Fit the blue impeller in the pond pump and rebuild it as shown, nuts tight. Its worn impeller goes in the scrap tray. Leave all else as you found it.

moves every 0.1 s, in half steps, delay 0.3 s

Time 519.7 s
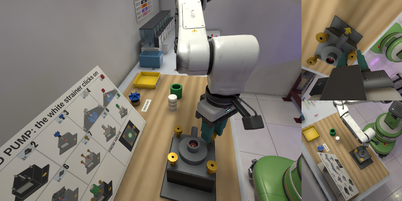C539 R539593316500600500596500529033e543511395

R500500500502614501500
R500500500500614500500
R500498500500616500500
R500500500500616500500
R500500500500614500500
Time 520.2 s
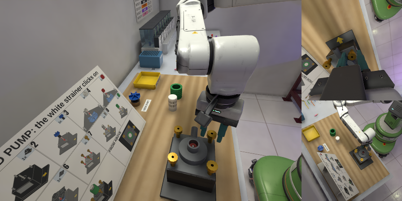C539 R539593316500600500574500432033e546519397

R500500500500614500500e514542503
R502500501502614501500
R500500500502614501500
R500500500500614500500
R500500500500616500500
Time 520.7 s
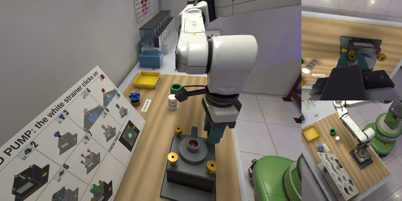C539 R539593316500600500478500402033e549529398

R500500500500590500500
R501498498500546500500
hold
hold
R500500500500498500479
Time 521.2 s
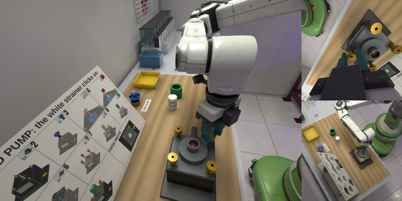C539 R539593316500600500409500458033e552537398

hold
hold
hold
hold
hold
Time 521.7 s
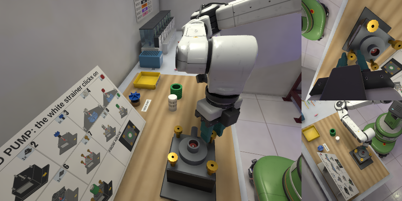C539 R539593316500600500409500459029e552537398

R500500500500476500500
R500500500500432500500
R500500500500398500500e487466500
R500500500500386500500
R500500500499386502500
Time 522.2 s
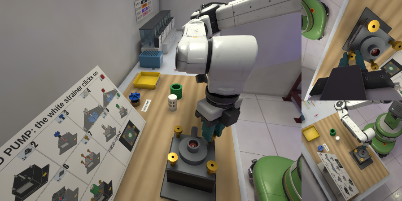C539 R539593316500600500411500453024e552536398

R500500500499386502500
R500500500500384500500
R500500500500384500500
R500500500500386500500
R500500500500386500500e491472497
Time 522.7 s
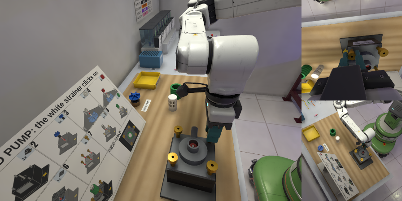C539 R539593316500600500500500400024e547524397

R500498500500384500500
R500498500500384500500
R500496500500386500500
R499496502500386500500
R499494502500386500500
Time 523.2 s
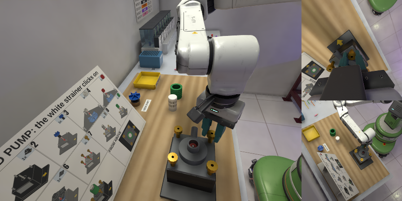C539 R539593316500600500587500450024e544515396

R499494502500384500500
R499492502500384500500
R499492502500386500500
R497492501500386500500
R497492501500386500500
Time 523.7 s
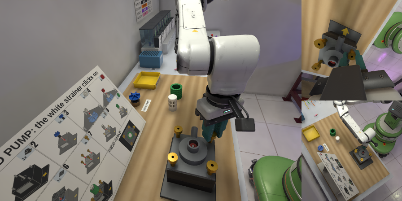C539 R539593316500600500592500540024e543509395

R498492499499410502500
R500496500501454503500
R500500500
R500500500500498500500
hold
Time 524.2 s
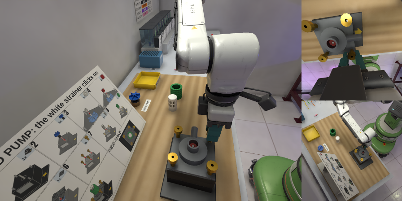C539 R539592316500600500514500599024e541502392

hold
R500486500
R501474503500504500500e506490506
R508472513500526500500
R514482526500550500500
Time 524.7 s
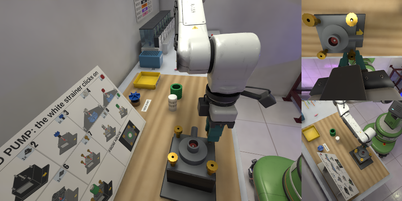C539 R539592316500600500512500599024e541502392

R523498542500576500500
R530512553500592500500
R534524559500600500500
R533532556500604500500
R531540551501604498500e556548552
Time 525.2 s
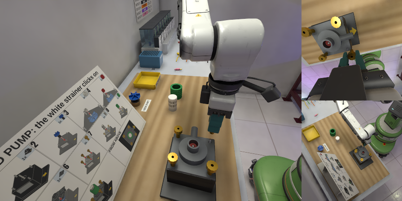C539 R542587321500600500544500590024e546500399

R527546548501604498500e558560544
R523552542502602501500e559566542
R519556536502602501500
R513562524502602501500
R509564516500594500500
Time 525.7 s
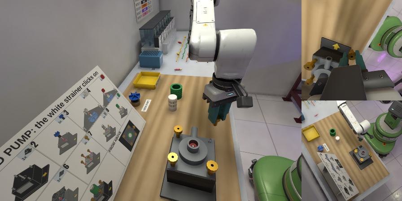C539 R551598336501600500600499509024e564514415

R506552506500560500500
R501538503
R500524500
R500516500
hold
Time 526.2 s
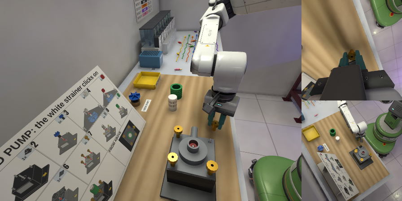C539 R553613341501600500580499440024e574530417

hold
R500500500
hold
hold
R500502500500500500515
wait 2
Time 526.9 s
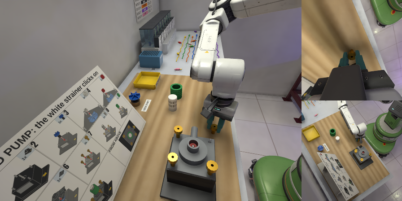C539 R553616341500600500581500441024e574531417

hold
hold
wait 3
R500480500
R499458497500508500500
R494430487500538500500
